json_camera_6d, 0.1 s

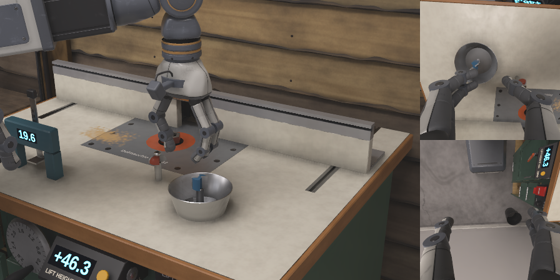R -241 37 540, 1 92 40, 54 -34 77, 126, tips 0 -75 146, 12 74 147, -12 74 147. L -40 11 990, 1 92 39, -84 -20 51, 41, tips 0 30 145, 12 -29 146, -12 -29 146. Camera 504, -1 -92 -40
{"right": {"position": [-0.241, 0.037, 0.540], "rotation": [-0.839, -0.209, 0.503, 0.545, -0.340, 0.767], "gripper": 0.126, "thumb": [0.000, -0.075, 0.146], "index": [0.012, 0.074, 0.147], "middle": [-0.012, 0.074, 0.147]}, "left": {"position": [-0.040, 0.011, 0.990], "rotation": [-0.548, 0.334, -0.767, -0.837, -0.203, 0.509], "gripper": 0.041, "thumb": [0.000, 0.030, 0.145], "index": [0.012, -0.029, 0.146], "middle": [-0.012, -0.029, 0.146]}}

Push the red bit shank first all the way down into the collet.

{"right": {"position": [-0.241, 0.037, 0.540], "rotation": [-0.839, -0.208, 0.504, 0.545, -0.341, 0.766], "gripper": 0.126, "thumb": [0.000, -0.075, 0.146], "index": [0.012, 0.074, 0.147], "middle": [-0.012, 0.074, 0.147]}, "left": {"position": [-0.064, 0.002, 1.024], "rotation": [-0.547, 0.334, -0.767, -0.837, -0.205, 0.508], "gripper": 0.041, "thumb": [0.000, 0.029, 0.145], "index": [0.012, -0.029, 0.146], "middle": [-0.012, -0.029, 0.146]}}
